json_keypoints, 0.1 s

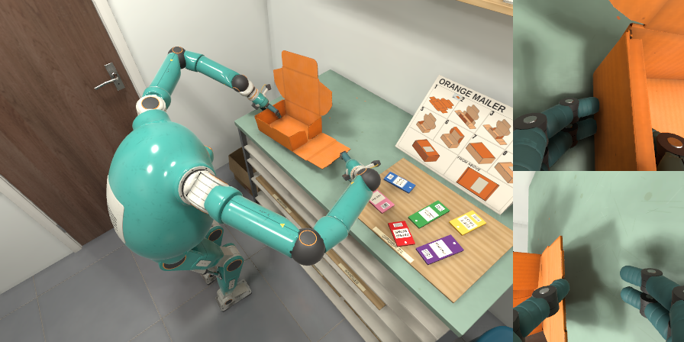R 569 -316 57, 39 69 -61, 0 -66 -75, 49, tips 0 -37 146, 12 29 147, -12 29 147. L 575 131 21, 48 -38 -79, -5 -91 41, 3, tips 0 14 145, 12 -6 143, -12 -7 144. Base. Camera -59 -838 979, 29 59 -75, 82 -56 -12
{"right": {"points": [522.3, -398.2, 130.8, 568.9, -292.6, 83.2, 568.8, -338.5, 31.5], "thumb": [0.0, -37.1, 146.1], "index": [11.5, 28.8, 146.6], "middle": [-11.5, 29.3, 147.0]}, "left": {"points": [516.7, 176.4, 115.3, 574.1, 120.0, 25.5, 575.4, 141.3, 16.0], "thumb": [0.0, 13.7, 144.5], "index": [11.5, -6.3, 143.3], "middle": [-11.5, -7.4, 143.7]}, "base": [0.0, 0.0, 0.000]}

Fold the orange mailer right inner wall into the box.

{"right": {"points": [522.5, -398.2, 130.5, 569.2, -296.8, 78.2, 569.0, -334.3, 35.9], "thumb": [0.0, -28.1, 144.1], "index": [11.5, 20.8, 144.6], "middle": [-11.5, 21.4, 145.0]}, "left": {"points": [517.0, 176.6, 112.8, 574.5, 121.4, 22.5, 575.5, 139.6, 14.3], "thumb": [0.0, -11.4, 131.4], "index": [11.5, 13.7, 132.2], "middle": [-11.5, 9.4, 135.3]}}
